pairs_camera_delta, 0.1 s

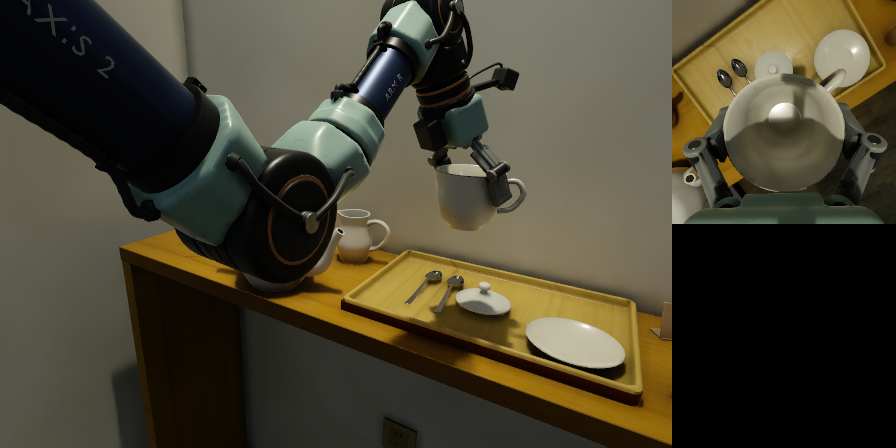R 189 -44 577, 40 80 46, 43 28 -86, 89. Base. Camera 1234, 2 -95 -31

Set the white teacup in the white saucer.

position x=-2 y=+0 z=+1 grip=-10 | base forward=+3 left=-17 turn_left=+0.0
